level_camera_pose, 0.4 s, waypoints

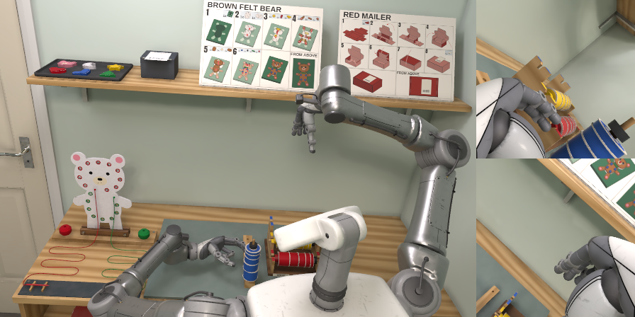R 226 476 1076, 0 100 0, -18 0 98, 104, tips 9 -10 133, 25 112 135, 6 113 135, -11 113 131. L 66 941 1094, 87 7 -49, -49 0 -87, 71, tips 11 -7 134, 25 -94 135, 7 -94 136, -11 -44 71. Base. Camera 1058, 3 46 89, 100 -7 0
R556619519500600500482500598104t500500500i500500500m500500500r500500500 L516735523587507451451500413071t500500500i500500500m500500500r500500500 B500500500

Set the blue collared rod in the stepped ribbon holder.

L524736519587507451451500413068t500498500i500502500m500502500
